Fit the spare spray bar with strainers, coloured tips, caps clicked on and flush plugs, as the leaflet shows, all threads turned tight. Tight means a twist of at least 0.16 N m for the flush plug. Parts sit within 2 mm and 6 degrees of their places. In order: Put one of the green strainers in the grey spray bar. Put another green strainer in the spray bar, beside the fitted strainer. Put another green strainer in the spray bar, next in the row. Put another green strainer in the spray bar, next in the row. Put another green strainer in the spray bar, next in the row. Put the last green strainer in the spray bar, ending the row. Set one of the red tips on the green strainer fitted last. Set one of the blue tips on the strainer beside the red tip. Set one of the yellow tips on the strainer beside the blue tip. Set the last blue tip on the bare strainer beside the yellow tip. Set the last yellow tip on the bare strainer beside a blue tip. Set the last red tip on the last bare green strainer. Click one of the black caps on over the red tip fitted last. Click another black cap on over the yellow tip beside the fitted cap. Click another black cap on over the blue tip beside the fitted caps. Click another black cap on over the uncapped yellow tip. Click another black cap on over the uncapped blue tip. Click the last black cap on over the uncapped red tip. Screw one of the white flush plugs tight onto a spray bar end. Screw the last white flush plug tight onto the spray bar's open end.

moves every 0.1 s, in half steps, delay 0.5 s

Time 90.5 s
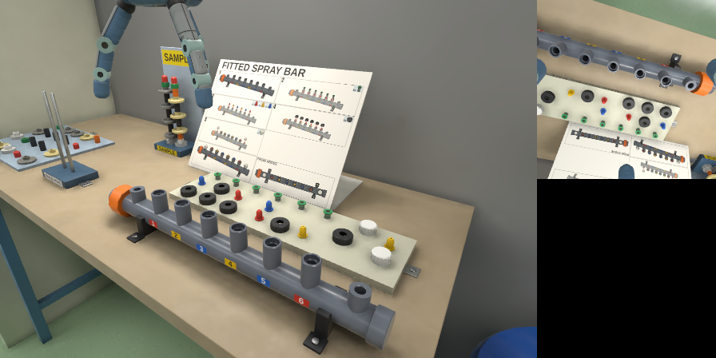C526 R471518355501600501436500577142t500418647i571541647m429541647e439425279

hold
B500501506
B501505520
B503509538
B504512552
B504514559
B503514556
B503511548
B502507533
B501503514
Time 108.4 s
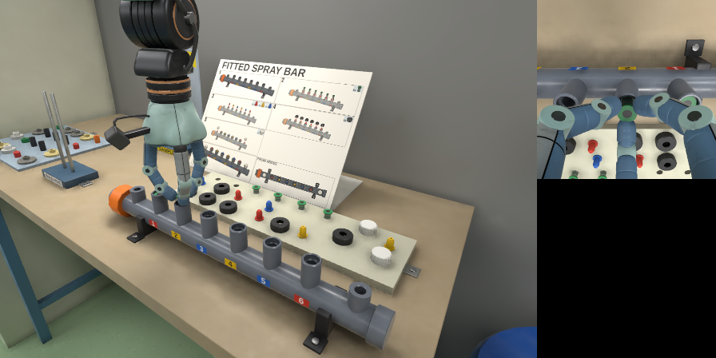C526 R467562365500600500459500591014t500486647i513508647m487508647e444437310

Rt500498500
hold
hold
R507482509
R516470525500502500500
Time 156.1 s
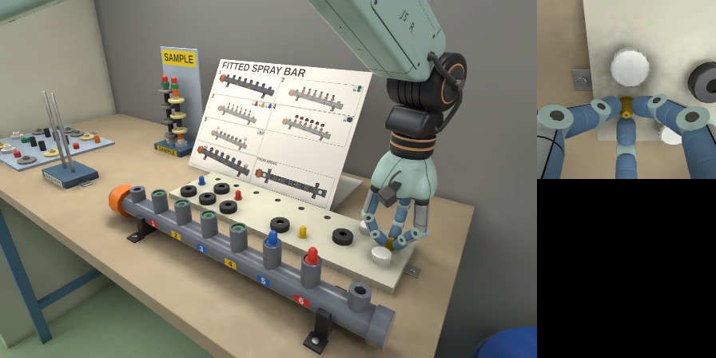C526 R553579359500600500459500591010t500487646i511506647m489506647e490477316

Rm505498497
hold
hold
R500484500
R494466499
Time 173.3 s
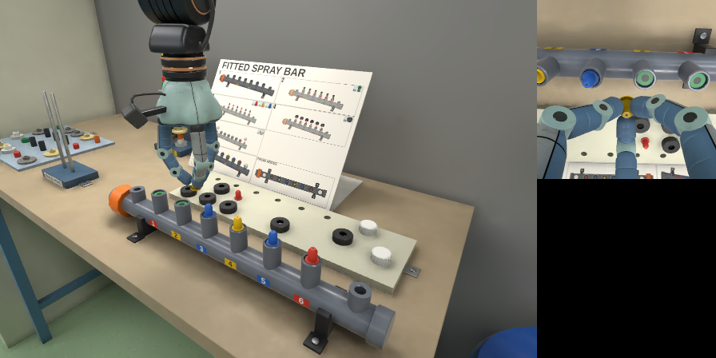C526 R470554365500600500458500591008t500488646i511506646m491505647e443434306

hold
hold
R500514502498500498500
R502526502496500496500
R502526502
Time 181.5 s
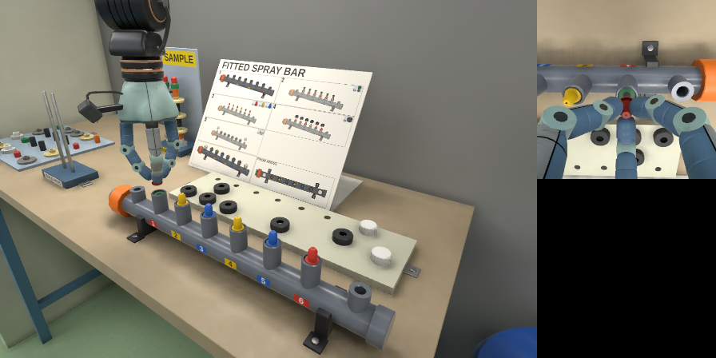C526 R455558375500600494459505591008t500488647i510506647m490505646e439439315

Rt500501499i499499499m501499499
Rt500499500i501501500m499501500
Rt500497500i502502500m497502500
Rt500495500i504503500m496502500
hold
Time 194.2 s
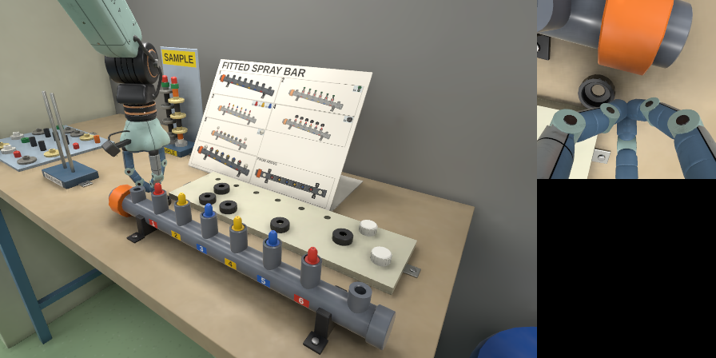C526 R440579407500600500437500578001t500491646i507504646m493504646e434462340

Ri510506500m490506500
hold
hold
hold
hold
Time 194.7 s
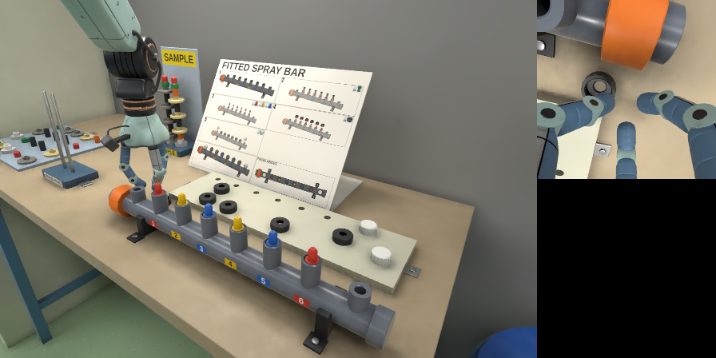C526 R440577407500600500437500577036t500473647i522512647m478512646e434461339

R503506506
R505512510
R505518508
R502520502
R500518500
R500514500
R498508500
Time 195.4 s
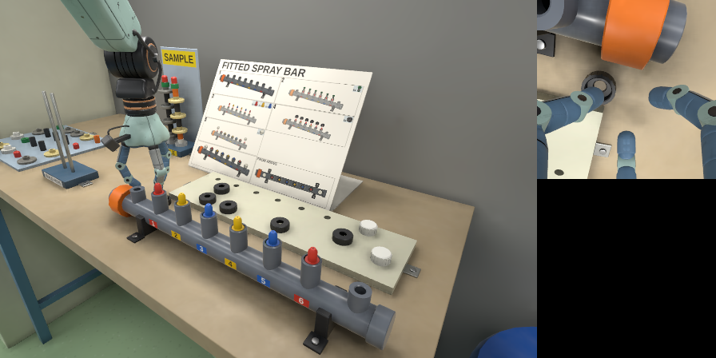C526 R440578408500600500437500577046t500469647i527515647m473515646e434462340

R498504502
R494502505
R491502509
R487500511
R485500515
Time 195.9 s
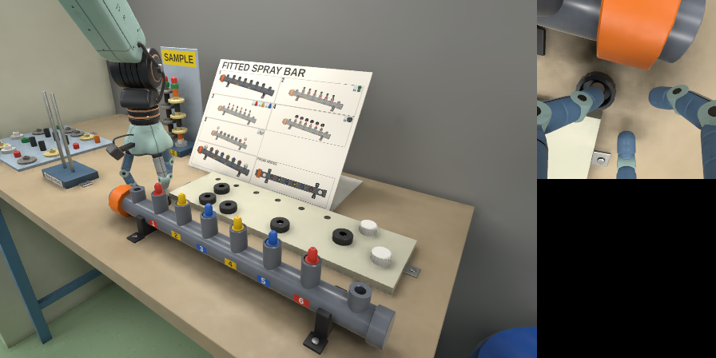C526 R440583408500600500437500577046t500469647i527515647m473515646e434465342

R483500516
R482500518
R483500516
R485500513
R489500511
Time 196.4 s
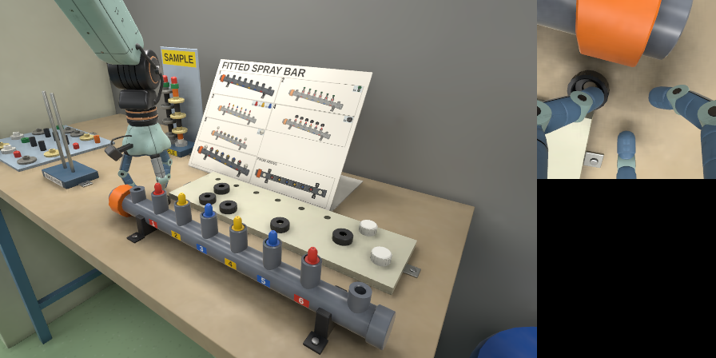C526 R438583410500600500437500577046t500469647i527515647m473515646e433467343

R493500509
R498498502
R500494498
R504488498
R506484495
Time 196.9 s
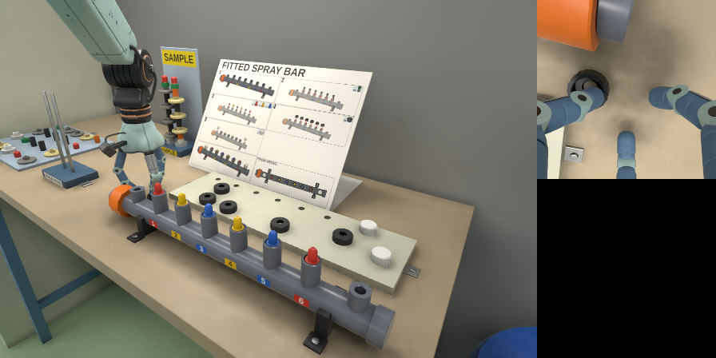C526 R434583415500600500437500577046t500469647i527515647m473515646e431469345

R507484493
R509484491
R513488485
R516492478
R518496476
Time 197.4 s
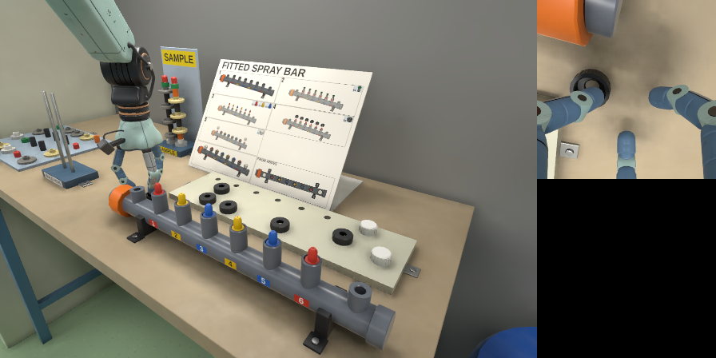C526 R434581415500600500437500578046t500469647i527515647m473515646e431468344

R516500478
R511502485
hold
hold
hold
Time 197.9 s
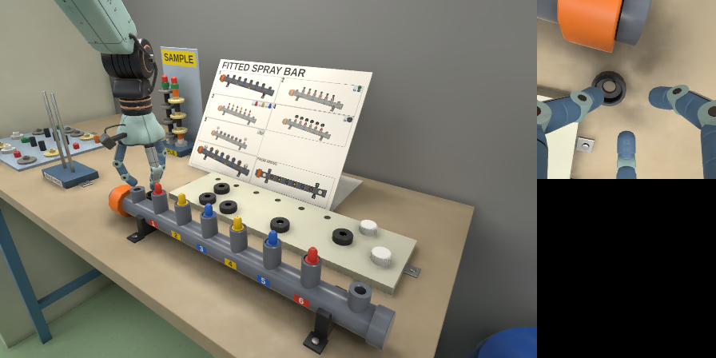C526 R437578411500600500437500577046t500469647i527515647m473515646e433463341

R502514498
R504528498
R504530498
R500524498
R500514500
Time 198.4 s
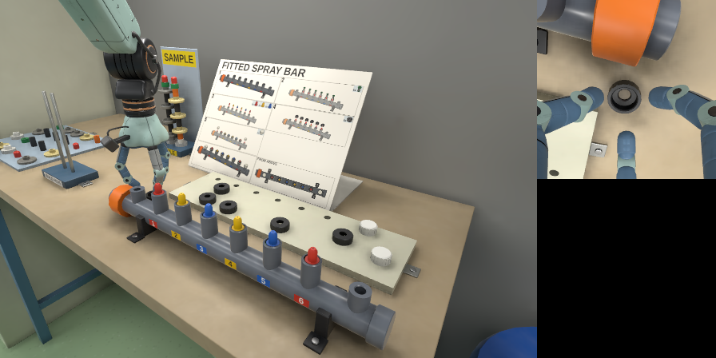C526 R439578408500600500437500577046t500469647i527515647m473515646e434462340

R500504500
R500500500
Rt500506500i495497500m504498500
hold
Rt500506500m504498500
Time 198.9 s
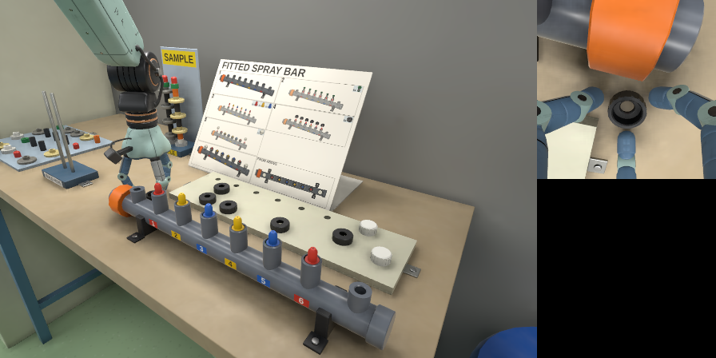C526 R439584408500600500437500577046t500469647i527515647m473515646e434465342

Rt500506500i495497500m504498500
Rt500506500i495497500m504498500
Rt500506500i495497500m504498500
Rt500503499i496498498m503498499
Rt500507496i490494495m509494496
Rt500512494i485491492m515491493
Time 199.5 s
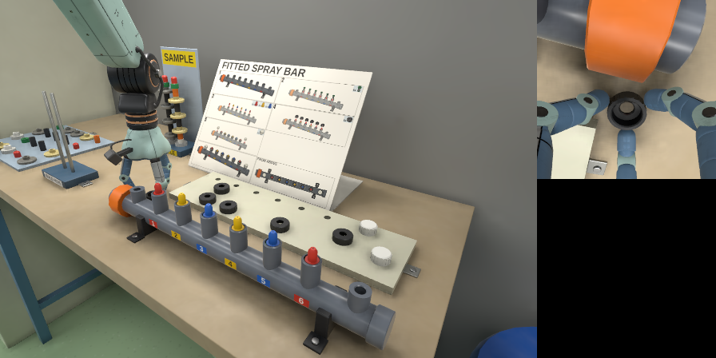C526 R439584408500600500437500577035t500475647i522513647m477513646e434465342

Rt500512494i484491492m515491492
hold
hold
R500494500t500508497i489494495m509494496
R500486500
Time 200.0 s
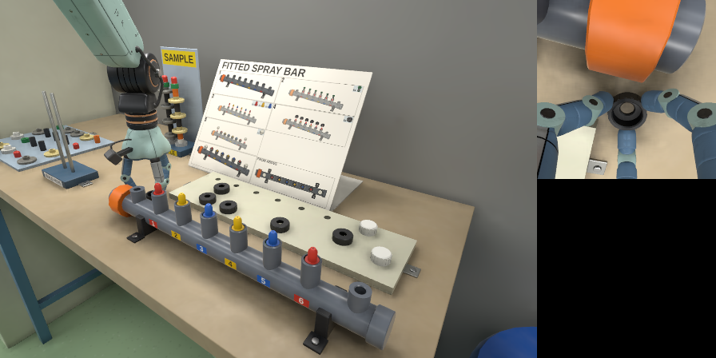C526 R439584408500600500437500577030t500478647i520511647m479512647e434465342

R500478500
R500472500498500498500t500508497
R498466500491496489500
R498460502486494479500
R502456504482492474500m510494496
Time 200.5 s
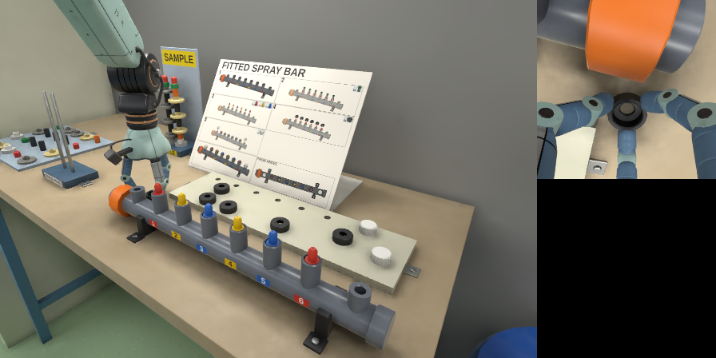C526 R439583408500600500437500577029t500479646i520511647m480512646e434464342

R510452501477492472500t500510496i487493494m512493495
R524460498475492470500t500511495i486492493m513492494
R538470497475492470500t500512495i485492492m514492493
R544484496475490472500
R548492496475490472500
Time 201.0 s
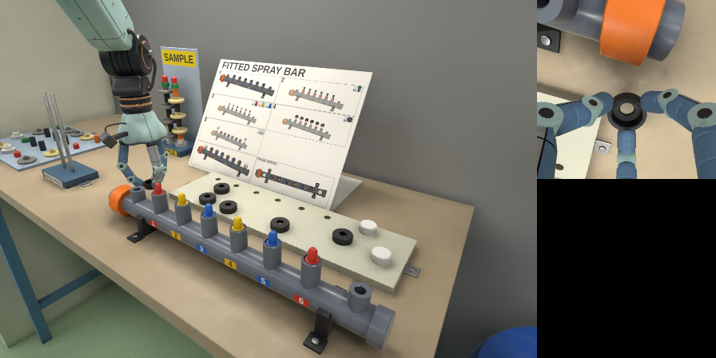C526 R439574408510599493435512575029t500478647i520511647m479512646e430463341

R550500495473492470500
R550506495473492470500
R548516494473492472500
R544524494473494472500
R530534495473494472500
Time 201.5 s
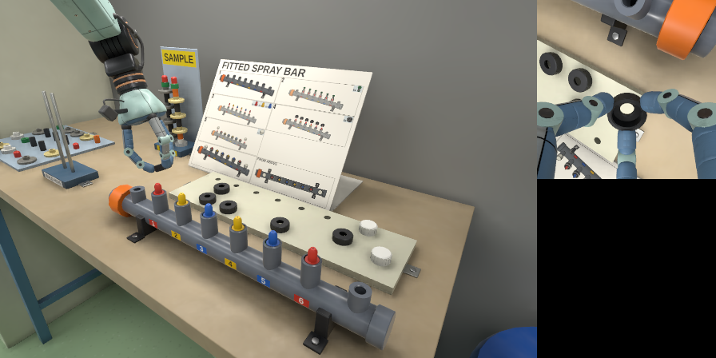C526 R449566406536590474436544563029t500479646i519511646m480512646e426471346

R516540497472494475500
R506538497474494476500
R502532500480494480500
R502524500489496489500
R502516498t500509496i488493495m511492495
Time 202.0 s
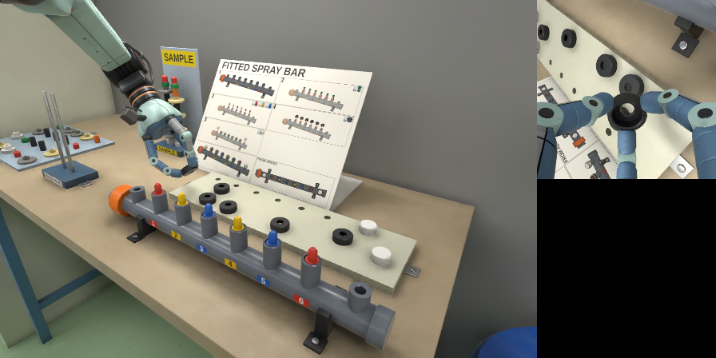C526 R462569405559569457448573545029t500479646i519511646m480512646e425490354

R500508498t500508497i490494496m509494496
hold
hold
hold
R502506500
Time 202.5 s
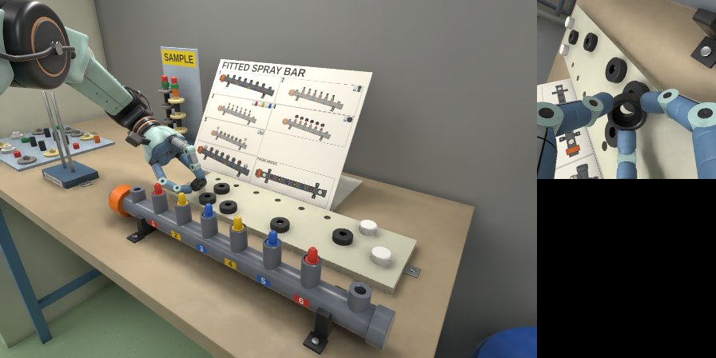C526 R464576404570550449459587529029t500479646i519511646m480512646e422508357

R502512500
R502512498
R500510498
hold
Rt500506498i492496497m507495497
